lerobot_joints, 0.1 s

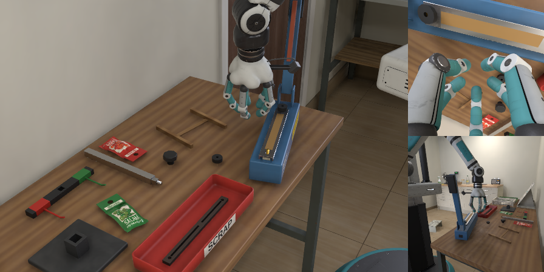R joints -49 34 112 -16 37 -20, 411 339 128, 11 -13 -99, 15 98 -11, 36, tips 0 -26 147, 25 -9 146, 15 21 146, -15 22 147, -24 -8 146. Torso joints 730. Base. Camera -346 1079 731, 66 -52 -54, -63 -78 -3
{"j1.pos": -48.7, "j2.pos": 33.9, "j3.pos": 111.6, "j4.pos": -15.7, "j5.pos": 36.9, "j6.pos": -19.9, "grip.pos": 23, "thumb_x.pos": 0.0, "thumb_y.pos": -25.8, "thumb_z.pos": 146.7, "index_x.pos": 24.6, "index_y.pos": -8.6, "index_z.pos": 146.5, "middle_x.pos": 15.4, "middle_y.pos": 20.7, "middle_z.pos": 146.4, "ring_x.pos": -14.9, "ring_y.pos": 21.5, "ring_z.pos": 146.7, "little_x.pos": -24.2, "little_y.pos": -7.5, "little_z.pos": 146.4, "t1.pos": 730.0, "forward.pos": 0.0, "left.pos": 0.0, "turn_left.pos": 0.0}

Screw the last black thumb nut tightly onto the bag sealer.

{"j1.pos": -49.1, "j2.pos": 38.5, "j3.pos": 105.3, "j4.pos": -8.7, "j5.pos": 36.6, "j6.pos": -45.9, "grip.pos": 23, "thumb_x.pos": 0.0, "thumb_y.pos": -25.8, "thumb_z.pos": 146.7, "index_x.pos": 24.7, "index_y.pos": -8.5, "index_z.pos": 146.4, "middle_x.pos": 15.5, "middle_y.pos": 21.0, "middle_z.pos": 146.5, "ring_x.pos": -14.9, "ring_y.pos": 21.4, "ring_z.pos": 146.7, "little_x.pos": -24.5, "little_y.pos": -7.7, "little_z.pos": 146.5, "t1.pos": 730.0, "forward.pos": 0.0, "left.pos": 0.0, "turn_left.pos": 0.0}
